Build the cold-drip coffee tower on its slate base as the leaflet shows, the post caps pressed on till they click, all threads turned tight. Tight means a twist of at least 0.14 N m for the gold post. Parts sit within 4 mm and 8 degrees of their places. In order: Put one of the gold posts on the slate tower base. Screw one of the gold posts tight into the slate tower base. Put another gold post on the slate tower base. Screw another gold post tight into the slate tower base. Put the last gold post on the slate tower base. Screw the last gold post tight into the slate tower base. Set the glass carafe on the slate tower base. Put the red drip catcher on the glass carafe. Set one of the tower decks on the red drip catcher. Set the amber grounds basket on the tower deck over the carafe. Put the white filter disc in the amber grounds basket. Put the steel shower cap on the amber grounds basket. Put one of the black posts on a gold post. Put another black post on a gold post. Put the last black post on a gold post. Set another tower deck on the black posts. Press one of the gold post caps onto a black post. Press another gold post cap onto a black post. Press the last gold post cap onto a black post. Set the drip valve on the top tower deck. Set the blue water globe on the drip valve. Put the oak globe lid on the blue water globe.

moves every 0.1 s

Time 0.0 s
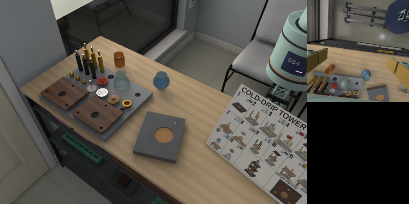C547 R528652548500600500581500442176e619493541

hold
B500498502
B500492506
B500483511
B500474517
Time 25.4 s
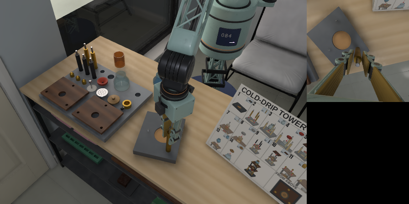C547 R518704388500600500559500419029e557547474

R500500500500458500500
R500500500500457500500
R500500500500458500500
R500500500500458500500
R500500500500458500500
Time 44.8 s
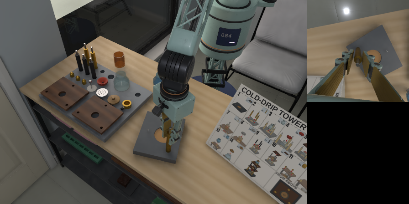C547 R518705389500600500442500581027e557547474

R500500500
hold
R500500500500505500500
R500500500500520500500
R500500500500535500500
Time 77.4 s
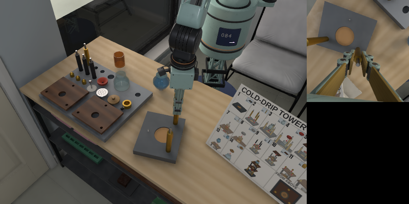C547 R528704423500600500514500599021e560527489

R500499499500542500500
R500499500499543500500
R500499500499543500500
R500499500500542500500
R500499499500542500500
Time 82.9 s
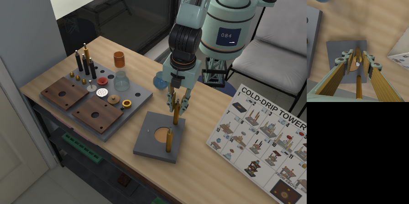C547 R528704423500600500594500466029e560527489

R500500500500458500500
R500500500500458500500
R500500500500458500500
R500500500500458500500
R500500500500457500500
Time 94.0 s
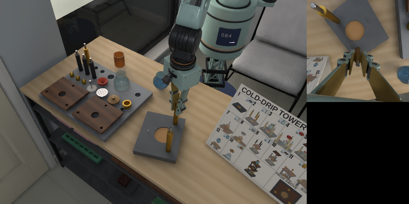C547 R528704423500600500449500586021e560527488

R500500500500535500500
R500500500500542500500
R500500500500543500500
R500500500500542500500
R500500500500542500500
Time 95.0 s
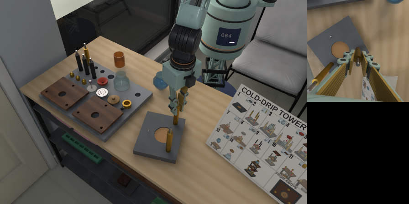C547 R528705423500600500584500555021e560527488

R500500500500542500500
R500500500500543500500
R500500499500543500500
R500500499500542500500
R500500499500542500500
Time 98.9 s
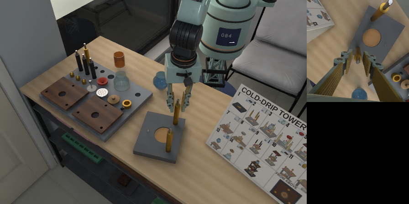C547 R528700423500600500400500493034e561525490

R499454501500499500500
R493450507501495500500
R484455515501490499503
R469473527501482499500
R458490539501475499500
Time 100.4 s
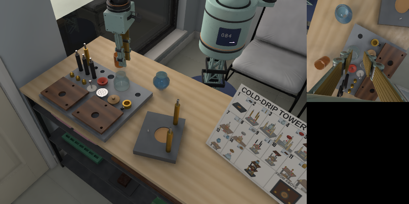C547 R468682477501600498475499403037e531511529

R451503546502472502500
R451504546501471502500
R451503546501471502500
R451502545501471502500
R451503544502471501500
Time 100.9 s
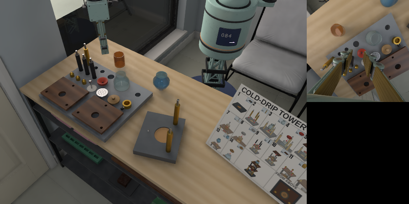C547 R443683501501600499528498404037e517515542

R450504545501471502500
R451505544501472502500
R454505543501473502500
R460509537501477502500
R468512530501481502500
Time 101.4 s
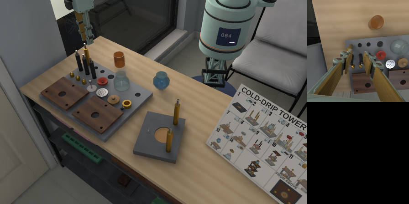C547 R419686522502600499568498427037e502523555

R479510520501487502500
R487507511501493502500
R495504505501497502500
hold
hold
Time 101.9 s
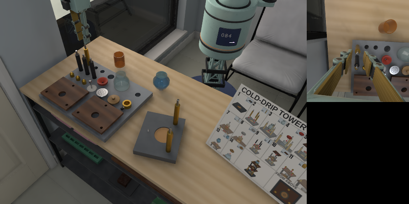C547 R414689526500600499576499435037e498527558

hold
R499507499
R499516499
R499530499
R500538499
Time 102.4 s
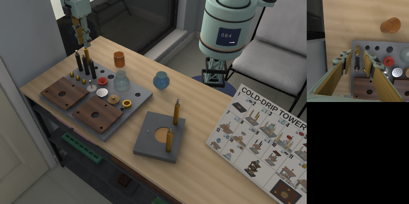C547 R414697526500600500575500434037e495530556

R500539499
R500533500
R500521501500500501500
R500513500
R500506500
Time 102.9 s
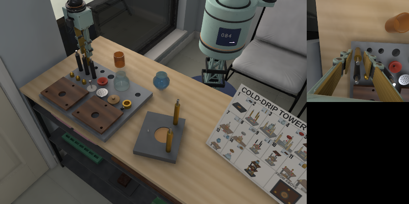C547 R414710526500600500575500434037e489539554

hold
R500500500
R500500500500500500463
hold
R500500500
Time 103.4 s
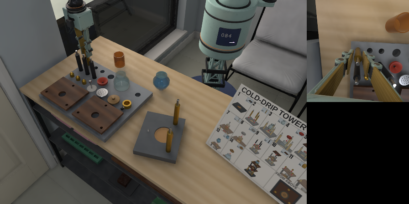C547 R414710526500600500575500434023e489539554

hold
hold
hold
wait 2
R500492500
R500483500
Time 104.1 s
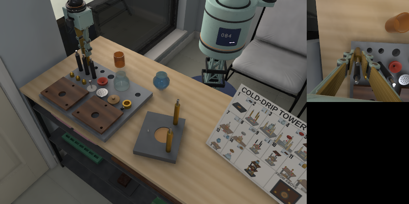C547 R414709526500600500575500434021e490538554

R501466498500499500500
R503453495500497500500
R508443489500493499500
R512441484501489499500
R516443477501484499500
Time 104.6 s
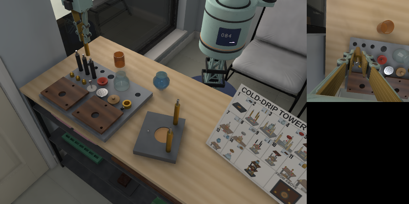C547 R418683521499600500583501444021e501524555

R521447471501480499500
R527459462500474499500
R532474455500469499500
R536491450500465499500
R538504448500464498500
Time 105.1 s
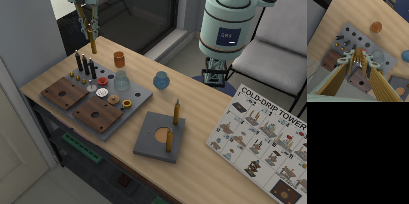C547 R434668499499600500600501494021e516513547

R538512447500464499500
R537516448499464499500
R537517449499464499500
R537518449499465499500
R537518449499465499500
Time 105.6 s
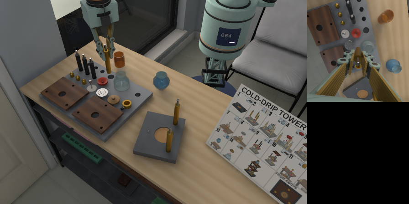C547 R453677473499600501584500555021e524516530

R537518449499465499500
R536518450499465499500
R537518449499465499500
R537518449498465499500
R536518449498465499500
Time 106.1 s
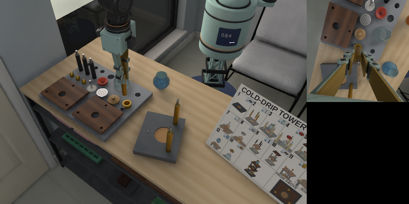C547 R473686447500600502534499594021e532522512

R536517449498464499500
R536518449498465499500
R536517450498466500500
R535518452498467500500
R530517458498471500500
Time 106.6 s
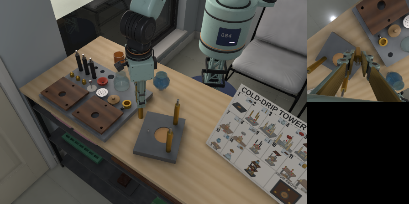C547 R492695421499600502472498596021e541532495

R524515466498477499500
R516510477498484499500
R509506486498490499500
R504502494
R501500498499499500500
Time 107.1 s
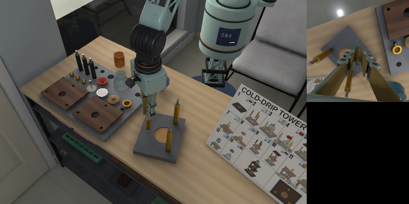C547 R498699413500600500453500588021e545537488

hold
hold
R499501500
R499502500
R499504500
R500504500
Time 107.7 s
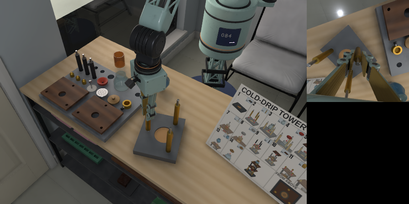C547 R498700413500600500453500588021e544537488

R500504500
R500504500
hold
R500501500
hold
hold
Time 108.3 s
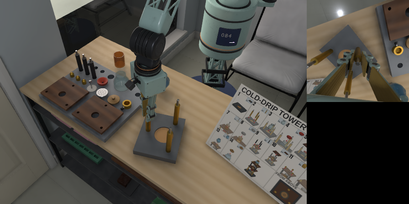C547 R498702412500600500453500588021e544538487

R500502500
R500504500
R500505500
R500503500500503500500
R500501500500517500500
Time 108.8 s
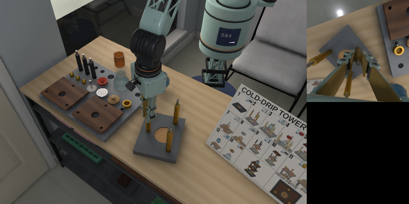C547 R498703413500600500454500589021e544539487

R500501500500533500500
R499501500500541500500
R499501500500542500500
R500501500500543500500
R500501500500543500500
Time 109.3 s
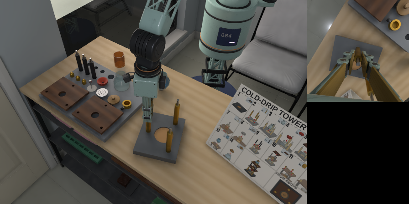C547 R498703413500600500521500598021e544539487

R500501500500542500500
R500501500500542500500
R500501500500542500500
R500501500500543500500
R500501500500542501500
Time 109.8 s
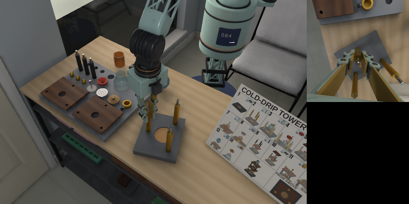C547 R498703413500600500583500555021e544539487

R500501500500542501500
R500501500500542500500
R499501500499543500500
R500501500499542500500
R500501500500542500500
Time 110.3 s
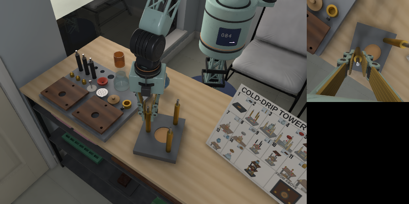C547 R498703413500600500598500481021e544539487

R500501500500543500500
R500501500500543500500
R500501500500542500500
R500501500500542500500
R500501500500542500500
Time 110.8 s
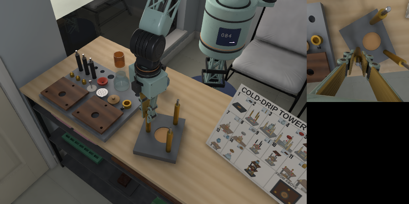C547 R498703413500600500557500418021e544539487

R500501500500543500500
R500501500500542500500
R500501500500542500500
R500501500500542500500
R500501500500543500500
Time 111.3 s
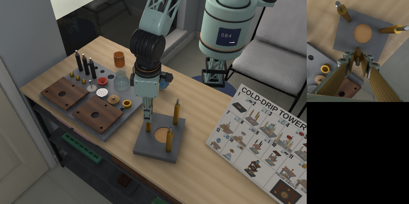C547 R498703413500600500483500401021e544539486

R500501500499543500500
R500501500499542500500
R500501500500542500500
R500501500500542500500
R500501500500542500500
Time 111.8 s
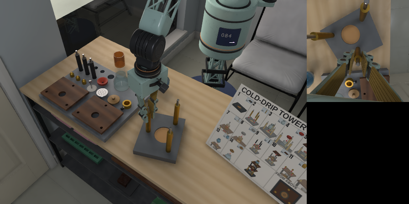C547 R498703413500600500419500441021e544539487

R500501500500542500500
R500501500500543500500
R500502500500538500510
R500502499500522500508
hold
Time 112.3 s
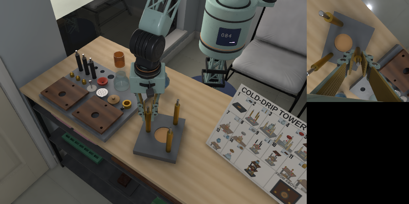C547 R498703413500600500400500503021e544539486

hold
hold
hold
hold
hold
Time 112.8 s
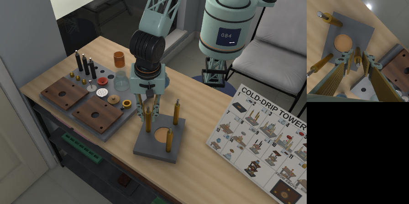C547 R498704413500600501400500503029e544540486

R500499500
hold
hold
R500500500500483500500
R500500500500466500500
R500500500500458500500
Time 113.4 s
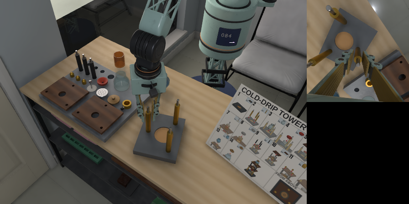C547 R498704413500600500402500480029e544540486

R500500500500457500500
R500500500500457500500
R500500500500458500500
R500500500500458500500
R500500500500458500500
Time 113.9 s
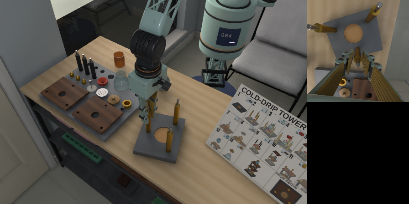C547 R498704412500600500445500417029e544539486

R500500500500458500500
R500500500500458500500
R500500500500457500500
R500500501500457500500
R500500501501458500500
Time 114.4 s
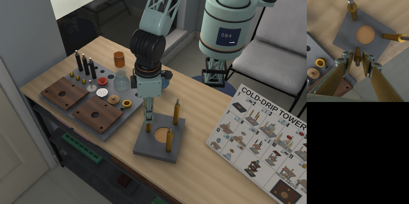C547 R498704413500600500519500402029e544539487

R500500500501458500500
R500500499500458500500
R500500500500457500500
R500500500500458500500
R500500500500458500500
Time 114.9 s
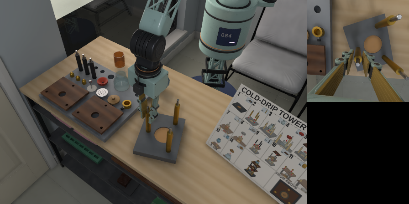C547 R498704413500600500582500443029e544539486

R500500500500458500500
R500500500500457500500
R500500500500458500500
R500500500500458500500
R500500500500458500500
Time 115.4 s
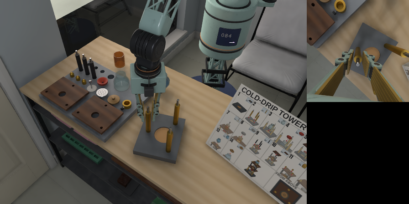C547 R498704413500600500599500516029e544539487

R500500500500458500500
R500500500500458500500
R500500500500457500500
R500500500500457500500
R500500500500458500500
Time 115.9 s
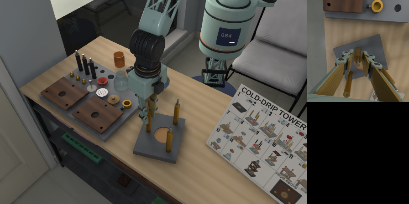C547 R498704413500600500559500581029e544539487

R500500500500458500500
R500500500500458500500
R500500500500458500500
R500500500500458500500
R500500500500458500500
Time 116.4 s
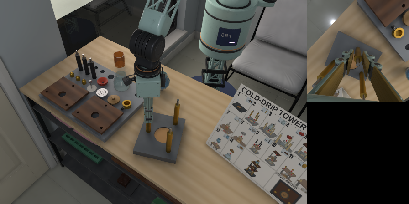C547 R498704413500600500486500599029e544539486

R500500500500463500500
R500499500500478500500
hold
hold
R500500500500501500471
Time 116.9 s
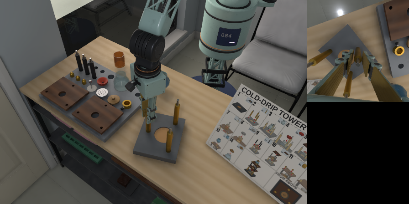C547 R498704413500600500453500588029e544540486

hold
hold
hold
hold
hold
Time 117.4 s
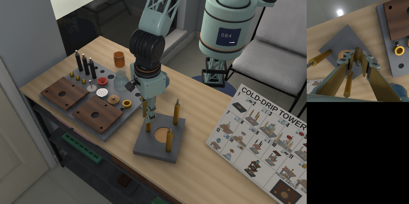C547 R498704413500600500453500588021e544540486

R500500500500505500500
R500500500500520500500
R500500500500535500500
R500500500500542500500
R500500500500542500500
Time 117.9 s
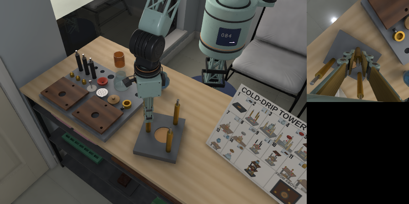C547 R498704413500600500494500600021e544539487

R500500500500542501500
R500500500500543500500
R500500500500543500500
R500500500500542500500
R500500500500542500500
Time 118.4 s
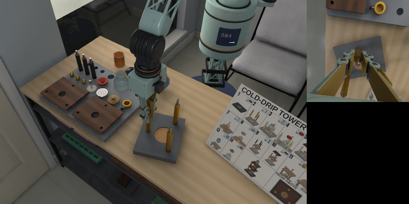C547 R498704413500600500565500576021e544539486

R500500500500542500500
R500500500500543500500
R500500500500542500500
R500500500500542500500
R500500500500542500500
